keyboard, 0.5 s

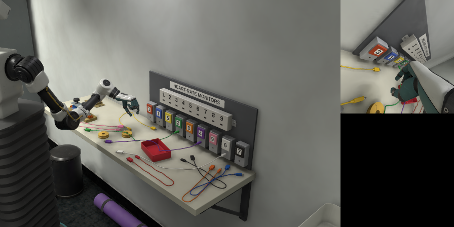R -199 847 1908, 32 92 -23, 95 -31 7, 12, tips 15 28 124, 15 66 125, 7 44 75, -10 40 66, -21 39 59. Base. Camera 1829, 0 41 91, 100 -1 0

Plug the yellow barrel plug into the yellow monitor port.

> a18 f7 w19 k16 q13 j1
